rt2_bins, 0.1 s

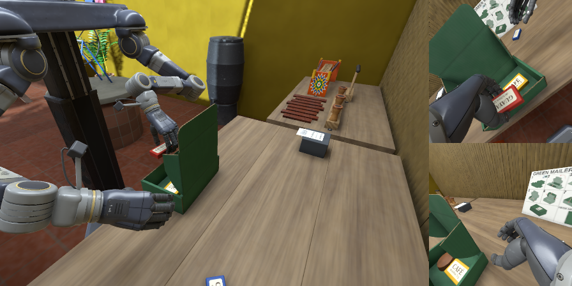R 534 -233 951, -8 75 -65, 98 18 9, 42, tips 15 19 124, 21 75 125, 4 75 125, -12 76 122, -28 78 109. L 368 -10 913, -1 0 -100, -98 18 1, 40, tips 15 -17 124, 20 -72 125, 4 -72 125, -12 -71 122, -27 -83 109. Base. Camera 812 -487 1334, -38 76 -53, 89 45 1

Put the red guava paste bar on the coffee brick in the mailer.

0 128 128 128 128 128 128 145 128 128 128 128 128 128 128 128 128 128 128 128 128 128 128 142 118 126 127 128 131 189 128 128 128 128 128 128 128 128 128 128 128 128 128 128 128 128 128 128
